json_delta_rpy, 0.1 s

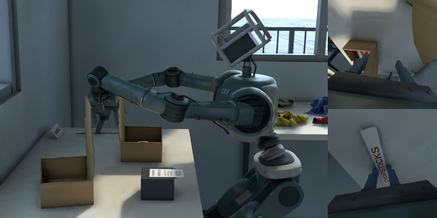R 680 -334 17, 35 3 -94, -10 100 0, 28. L 584 166 190, -8 -44 -89, 98 -18 0, 78. Base. Camera 370 2028 668, 0 -97 -22, -100 0 1

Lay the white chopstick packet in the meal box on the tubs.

{"right": {"grip": 0.19}}
